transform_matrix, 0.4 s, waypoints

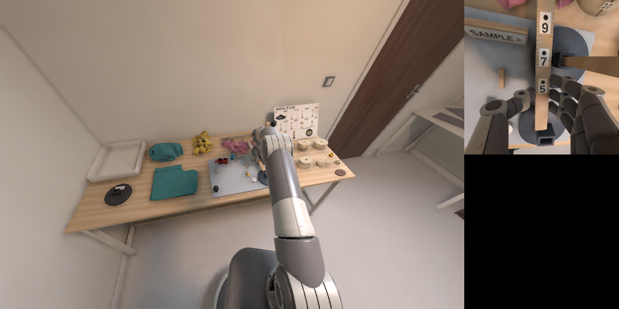R 804 64 70, 13 -9 -99, 39 -91 14, 20, tips 0 -21 174, 30 22 178, 0 22 177, -30 22 177. Camera 21 167 931, 69 9 -72, 13 -99 0
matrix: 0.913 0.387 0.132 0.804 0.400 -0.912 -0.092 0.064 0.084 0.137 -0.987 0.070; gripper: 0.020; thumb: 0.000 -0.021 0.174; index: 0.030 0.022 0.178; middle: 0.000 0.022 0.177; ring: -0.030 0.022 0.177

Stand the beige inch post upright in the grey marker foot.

matrix: 0.821 0.319 0.473 0.772 0.335 -0.941 0.053 0.063 0.462 0.115 -0.880 0.169; gripper: 0.005; thumb: 0.000 0.002 0.164; index: 0.030 0.008 0.173; middle: 0.000 0.010 0.173; ring: -0.030 0.009 0.173
